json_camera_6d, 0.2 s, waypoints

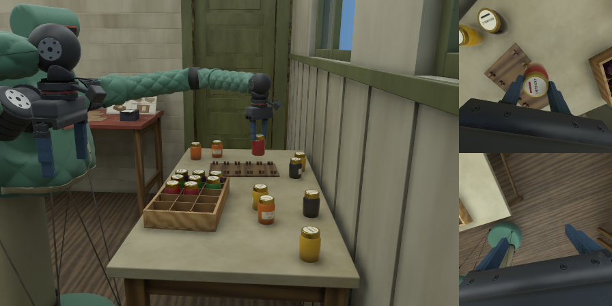R -313 16 757, -1 97 26, -14 26 -96, 110. L 118 -68 1600, 0 97 26, -79 16 -60, 46. Base. Camera 526, 0 -97 -26
{"right": {"position": [-0.313, 0.016, 0.757], "rotation": [0.991, 0.043, -0.129, -0.136, 0.258, -0.957], "gripper": 0.110}, "left": {"position": [0.118, -0.068, 1.600], "rotation": [0.616, 0.204, -0.761, -0.787, 0.157, -0.596], "gripper": 0.046}, "base": [0.000, 0.000, 0.000]}

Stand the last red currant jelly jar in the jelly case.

{"right": {"position": [-0.314, 0.016, 0.757], "rotation": [0.991, 0.041, -0.130, -0.136, 0.257, -0.957], "gripper": 0.110}, "left": {"position": [0.088, -0.056, 1.552], "rotation": [0.616, 0.201, -0.762, -0.788, 0.156, -0.596], "gripper": 0.037}, "base": [0.000, 0.000, 0.000]}
